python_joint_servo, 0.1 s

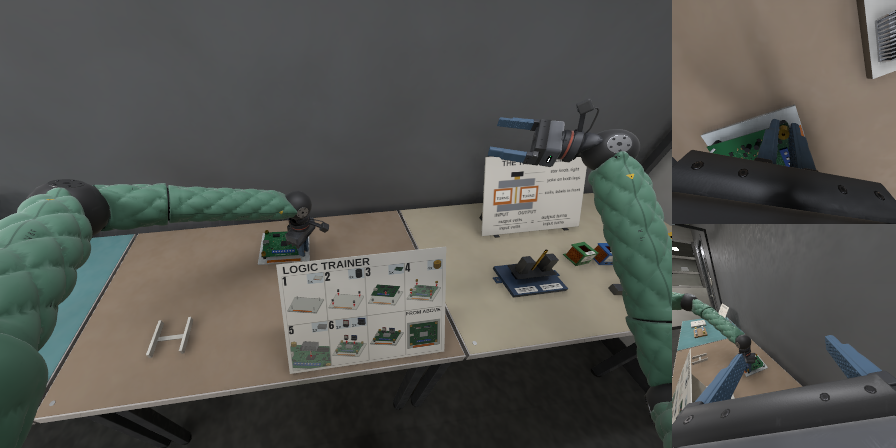R joints 26 42 1 105 -71 63 -57, 793 -370 477, 46 89 -7, 87 -43 23, 110. L joints 77 35 -104 91 -102 68 -56, 797 144 39, 0 -1 -100, -91 42 0, 15. Torso joints 801. Base. Camera 148 0 766, 74 3 -68, 4 -100 0
right.servo_j([0.461, 0.740, 0.024, 1.839, -1.238, 1.097, -0.997])
right.gripper.move(0.110)
left.servo_j([1.346, 0.619, -1.814, 1.592, -1.780, 1.193, -0.970])
left.gripper.move(0.015)
torso.move(0.801)
base.move(0.000, 0.000, 0.000)

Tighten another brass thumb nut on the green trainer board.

right.servo_j([0.460, 0.740, 0.024, 1.838, -1.238, 1.098, -0.998])
left.servo_j([1.375, 0.612, -1.855, 1.590, -1.756, 1.175, -1.472])
left.gripper.move(0.000)
